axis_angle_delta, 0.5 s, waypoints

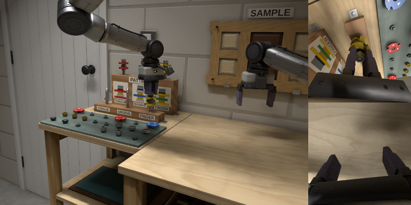R 251 -99 129, 0 0 -100, 0 -100 0, 94. L 387 279 123, 0 0 -100, -63 77 0, 18. Base. Camera -631 189 325, 97 7 -24, 8 -100 3

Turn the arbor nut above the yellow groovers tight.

right position: -0.1 0.1 0.0
left position: 0.2 0.0 0.0; rotation: 0.00 0.00 -1.00 10.7; gripper: 2.8
base: 0.0 0.0 0.0
